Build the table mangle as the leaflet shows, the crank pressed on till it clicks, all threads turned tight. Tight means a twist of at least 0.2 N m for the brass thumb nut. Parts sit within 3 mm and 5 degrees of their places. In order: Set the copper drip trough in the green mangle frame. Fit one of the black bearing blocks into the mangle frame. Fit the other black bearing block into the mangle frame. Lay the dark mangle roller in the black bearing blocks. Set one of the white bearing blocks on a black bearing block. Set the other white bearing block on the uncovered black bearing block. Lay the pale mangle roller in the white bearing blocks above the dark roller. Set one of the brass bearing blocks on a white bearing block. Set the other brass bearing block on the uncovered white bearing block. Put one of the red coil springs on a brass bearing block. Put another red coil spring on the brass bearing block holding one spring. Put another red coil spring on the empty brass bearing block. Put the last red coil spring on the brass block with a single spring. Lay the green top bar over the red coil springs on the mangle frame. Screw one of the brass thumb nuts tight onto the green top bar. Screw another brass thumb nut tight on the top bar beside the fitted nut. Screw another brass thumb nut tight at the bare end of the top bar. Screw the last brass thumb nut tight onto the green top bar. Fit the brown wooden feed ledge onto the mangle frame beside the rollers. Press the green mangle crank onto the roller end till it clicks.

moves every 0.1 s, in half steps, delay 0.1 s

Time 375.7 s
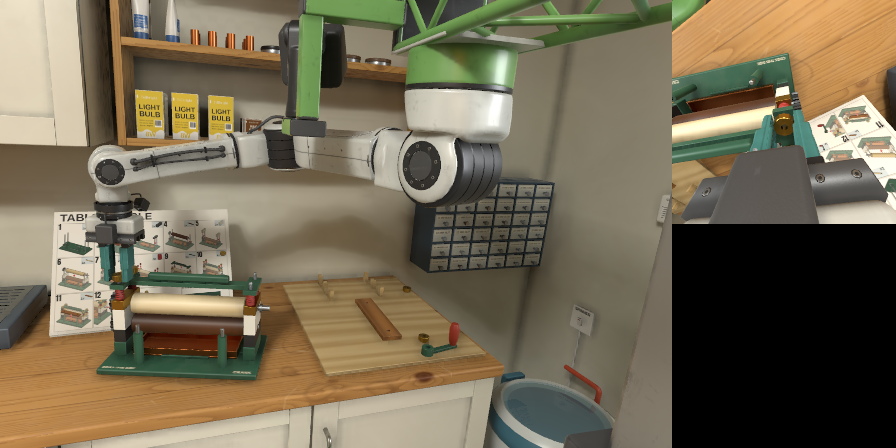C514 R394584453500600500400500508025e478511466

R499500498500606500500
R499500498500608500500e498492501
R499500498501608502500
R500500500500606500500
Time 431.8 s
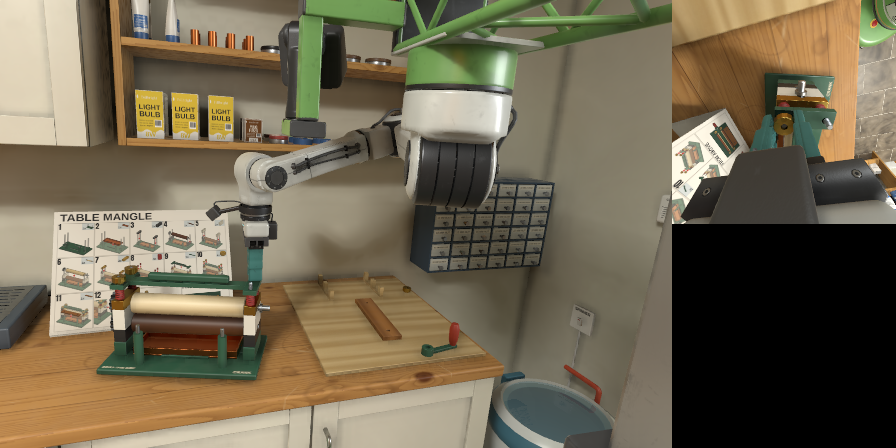C514 R461585468500600500530500405025e541503491

hold
hold
hold
R501498502502546499500
R501498502502588499500
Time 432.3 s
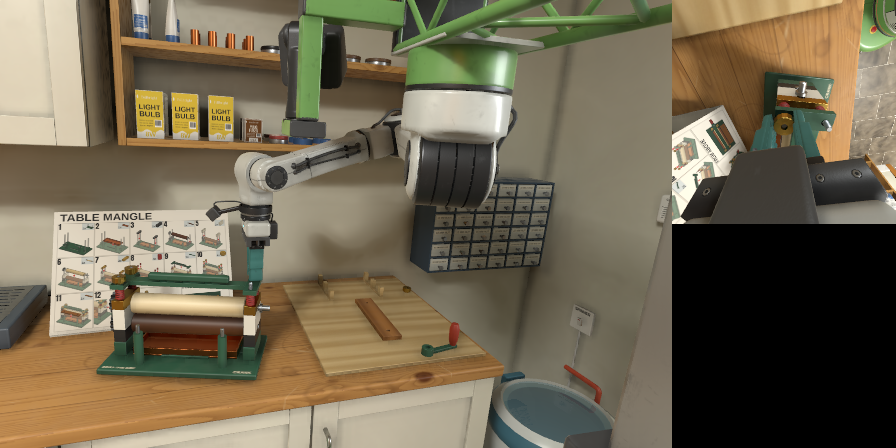C514 R461585469500600500528500404025e541503491

R501498502501606502500e504508501
R501498502501606502500
R501498502500606500500
R501498502500606500500e500508500
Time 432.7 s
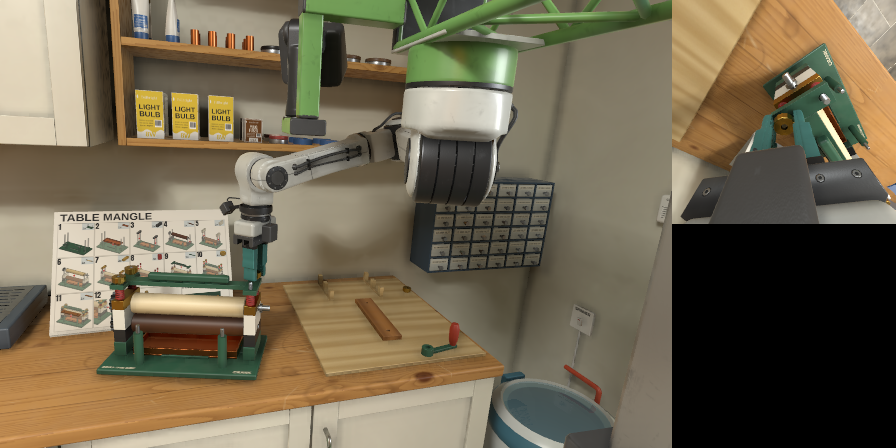C514 R461585469500600500446500416025e542506491

R500498500500606500500
R500498500500608500500
R500498500500608500500e504508501
R500498500500606500500
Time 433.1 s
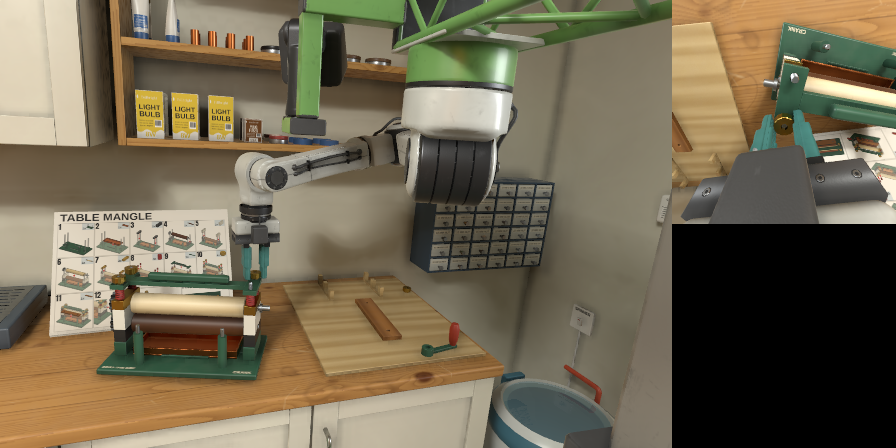C514 R461585469500600500402500479025e542508491

R500498500500606500500
R500498500500606500500e500508500
R500498500500606500500
R500498500500606500500
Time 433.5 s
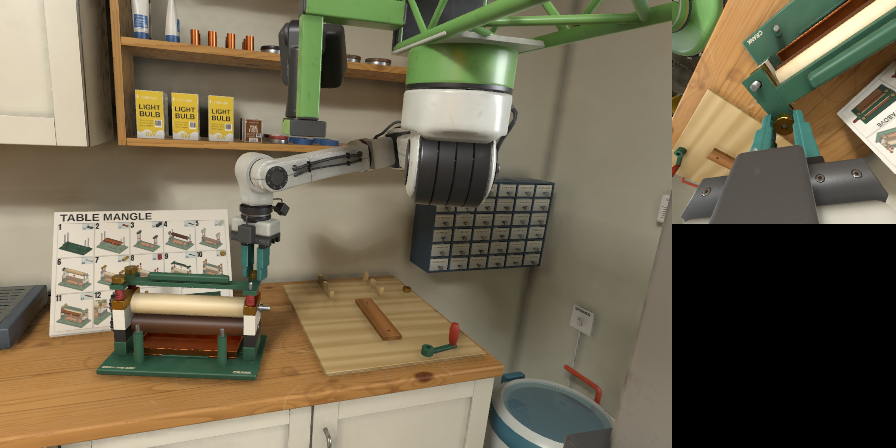C514 R461585469500600500416500554025e543510491

R500498500500606500500e500512500
R500498500500606500500
R498498501501606502500
R498498501501606502500e502512499
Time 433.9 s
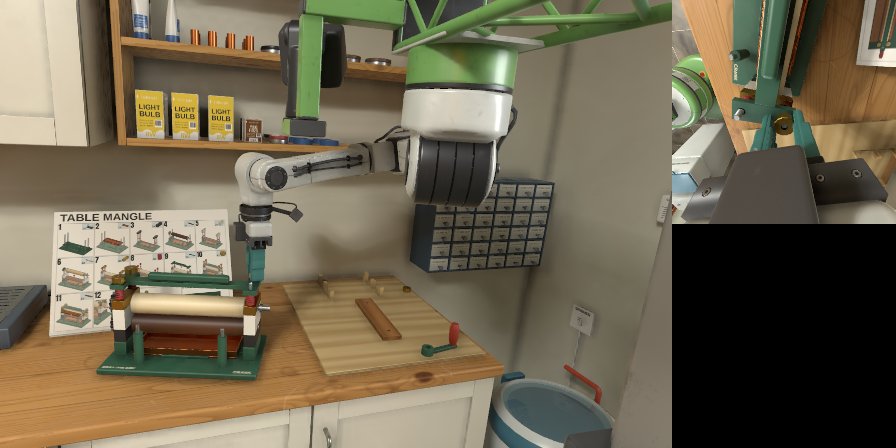C514 R461585469500600500478500597025e544514491

R498498501500606500500
R498498501500606500500
R499498502501606502500e502510499
R499498502501606502500
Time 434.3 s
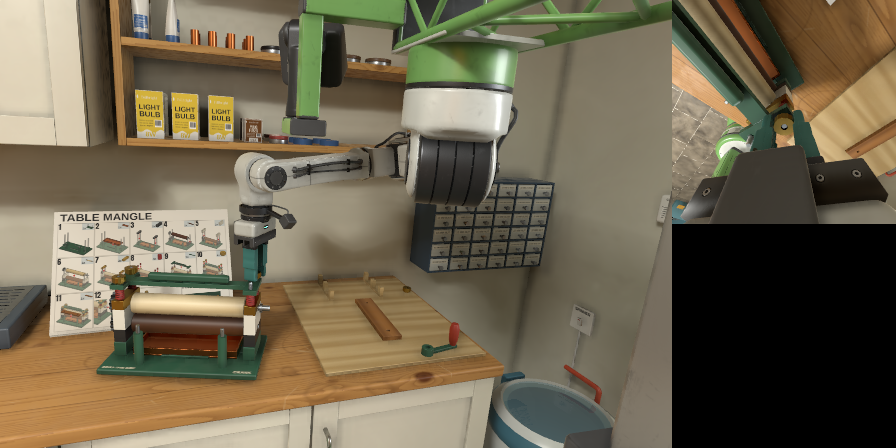C514 R461585469500600500552500585025e544517491

R501498502501608502500
R500498500500608500500
R500498500500606500504e499516498
R500496500500606500500
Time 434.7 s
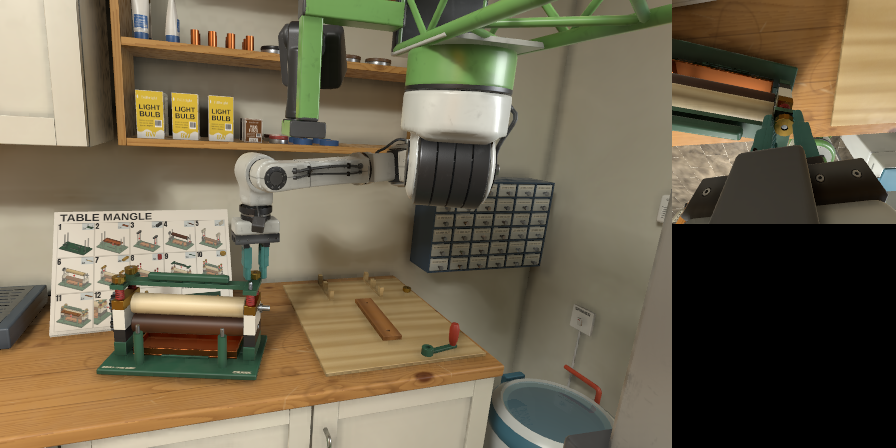C514 R461585469500600500597500523024e544521491

R500496500500606500500e499514498
R500496500501604502510
R500496500501590502507e499510498
R499500498500566500500
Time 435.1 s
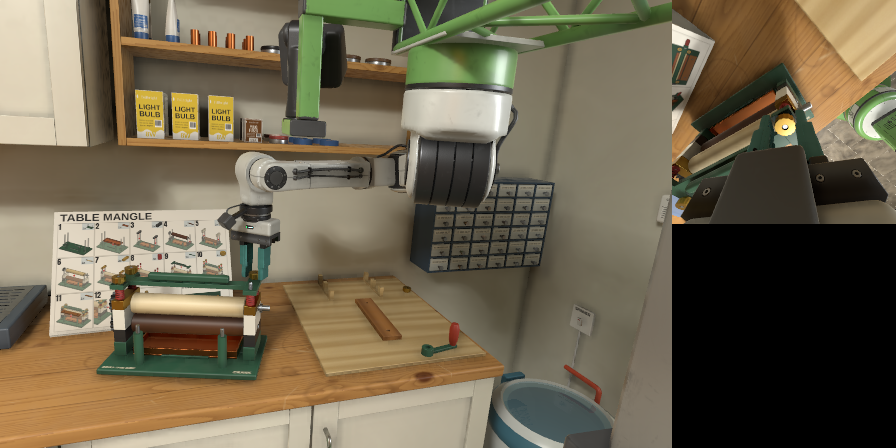C514 R461584469499600501588501452034e545524490

R499502498499514498500
R499500498500460500500
R502498499500418500500e501482502
R502500499500396500500
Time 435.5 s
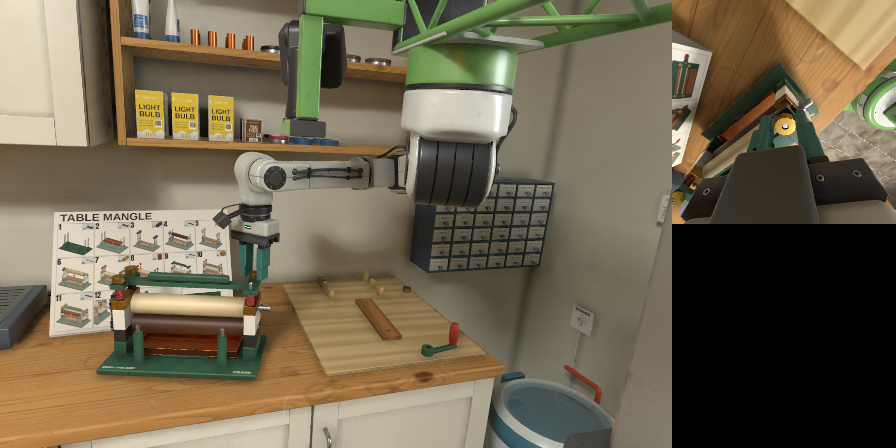C514 R461585469500600501595500469031e544523491

R500500500500388500500
R500500500499386498500e497476503
R500498500499386498500
R500498500500386500500
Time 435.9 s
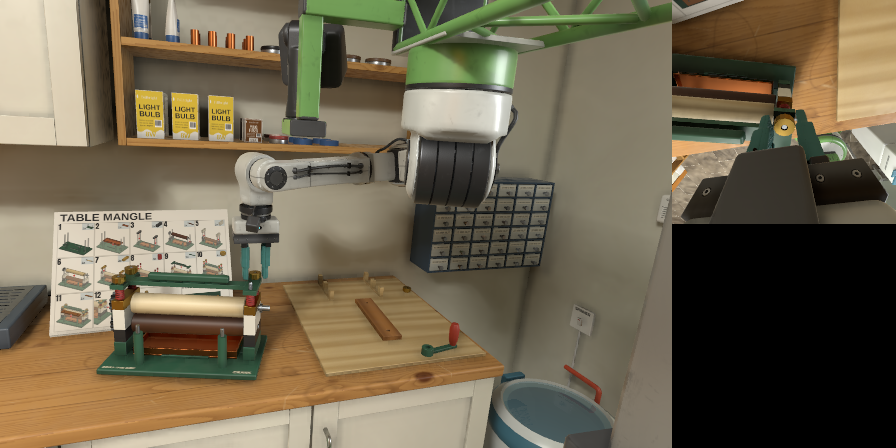C514 R461585469500600500587500550031e544519491

R500498500500386500500e498484501
R502500499502386499500
R500500500500386500500e496476501
R500500500499386498500
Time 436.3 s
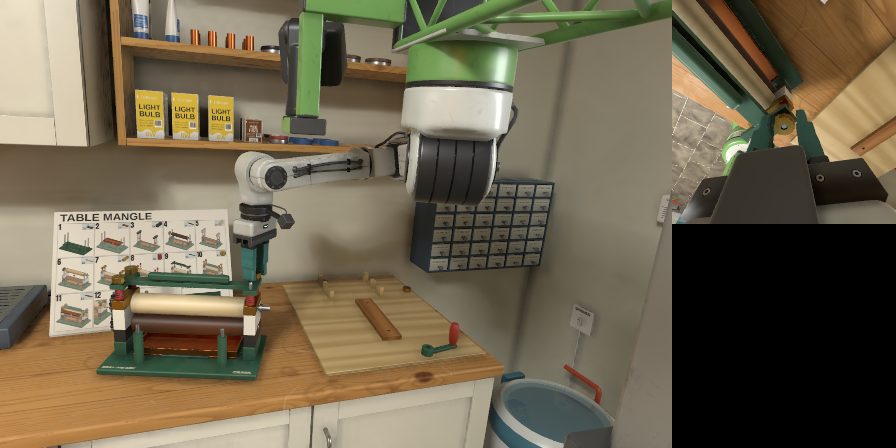C514 R461585469500600500521500598031e544515491

R500498500500386500500
R499498498500386500500e496482501
R502500499500386500500
R500500500500386500500
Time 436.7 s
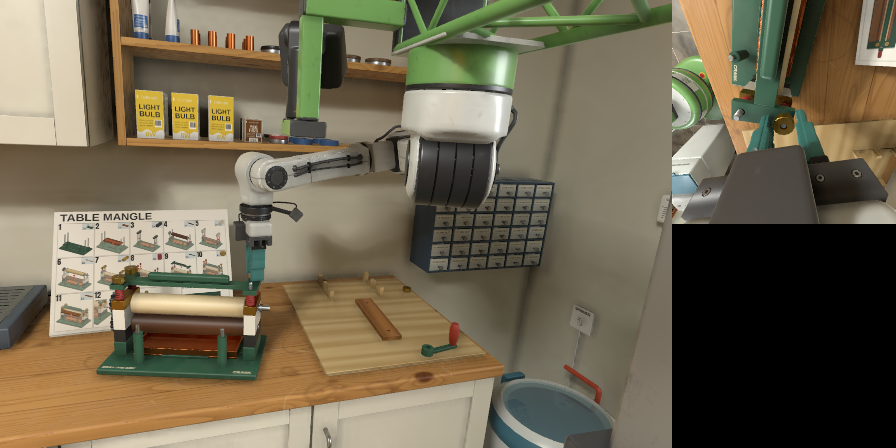C514 R461585469500600500442500581031e543512491

R500500500502386499500e498486501
R500498500502386499500
R499498498500386500500
R500500500499386498500e498486501
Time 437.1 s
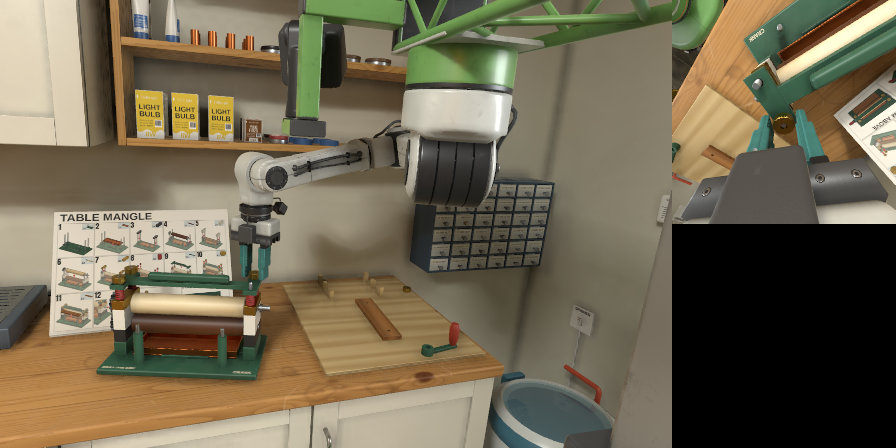C514 R461585469500600500401500511031e543509491

R500500500500386500500
R500498500500386500500e500484500
R502500499500386500500
R500498500502386499500
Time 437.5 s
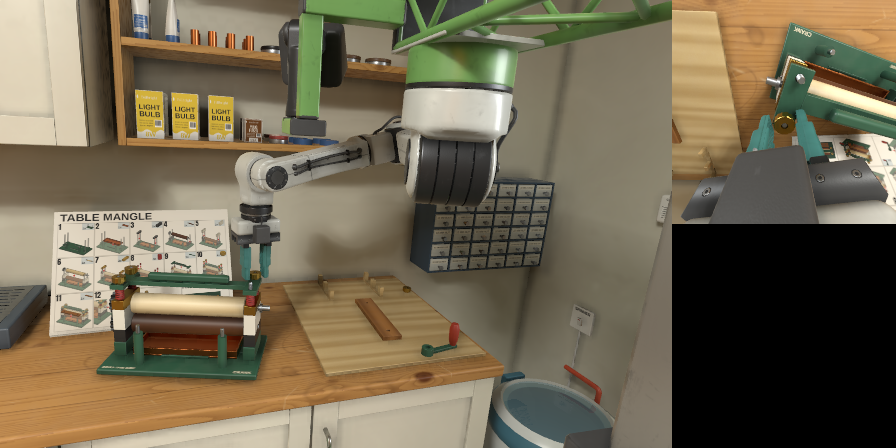C514 R461585469500600500425500433031e542506491

R500498500502386499500e493486498
R500498500500386500486
R499500498499386498500e496484499
R500500500499394498500
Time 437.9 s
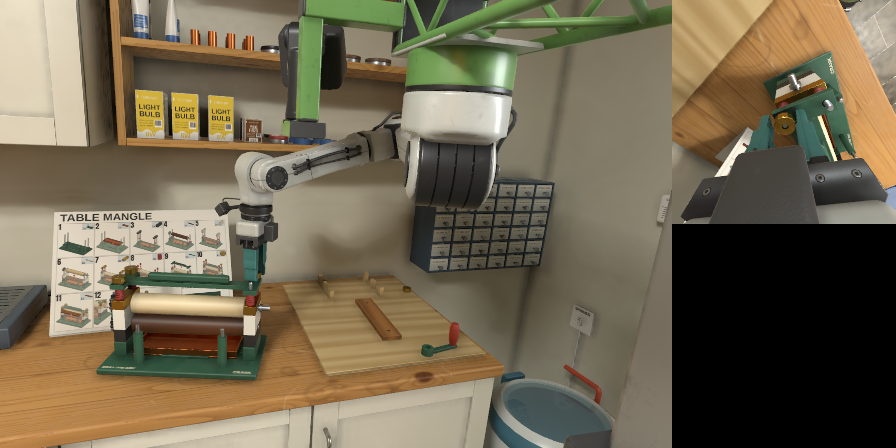C514 R461585469500600500499500400028e541504491

R500500500500432500500
hold
hold
hold
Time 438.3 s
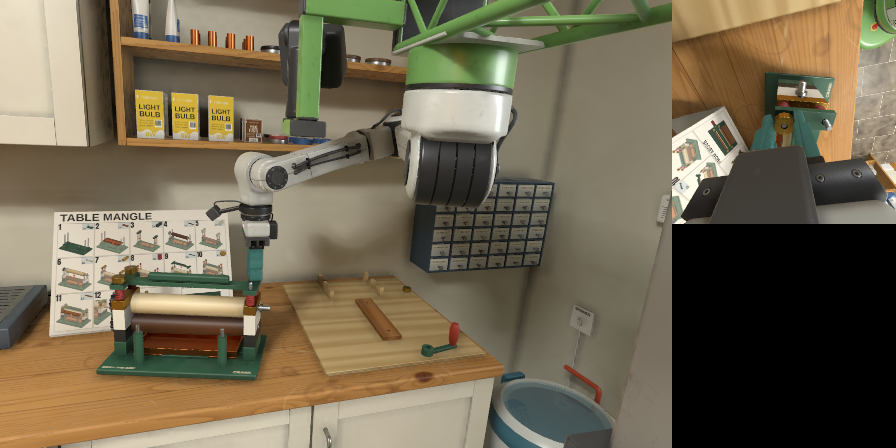C514 R461585469500600500529500404026e541503491

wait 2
R501500502500546500500
R501500502500594500500e500506500
R501500502500614500500
R501500502500614500500
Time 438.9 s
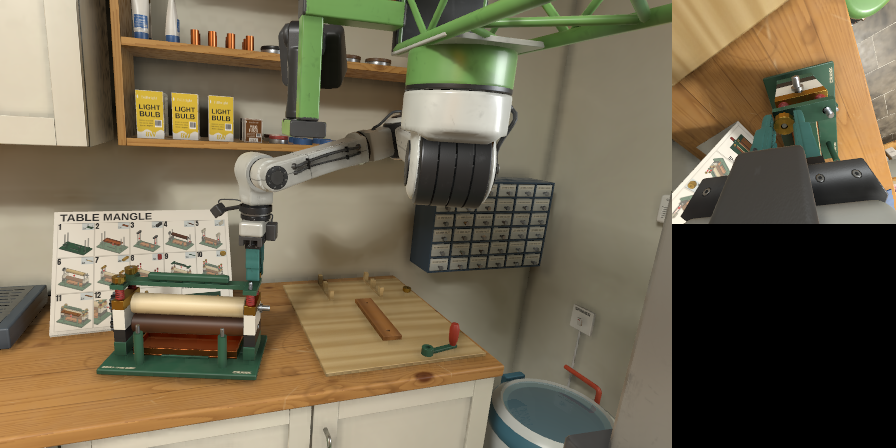C514 R461585469500600500476500403026e542504491

R501500502500614500500e502512501
R500500500500614500500
R500498500500614500500e500508500
R500498500500614500500
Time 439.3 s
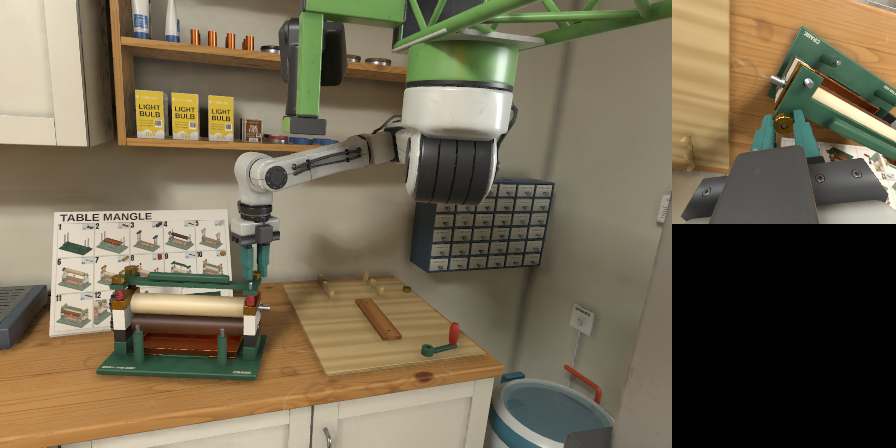C514 R461585469500600500412500452026e542507491

R500498500501614502500e502510499
R500498500501614502500
R500498500500614500500e500508500
R500498500500614500500
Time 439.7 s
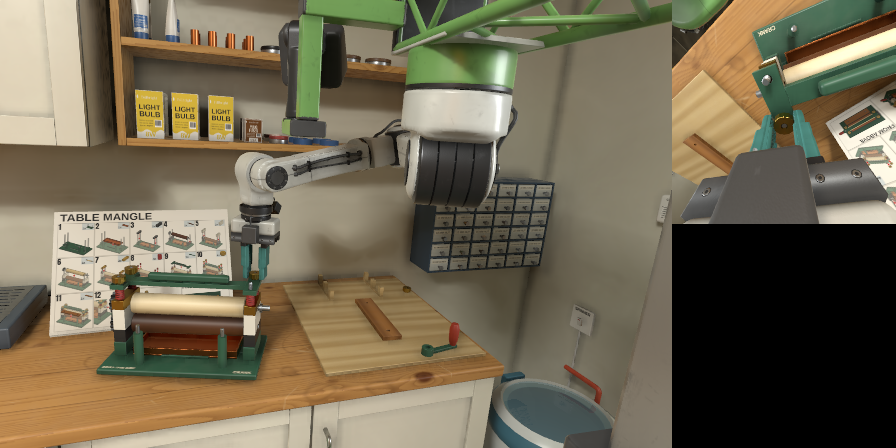C514 R461585469500600500403500523026e543509491

R500498500500614500500
R500498500501614502500e500516500
R500498500501614502500
R498498501501614502500e500508500
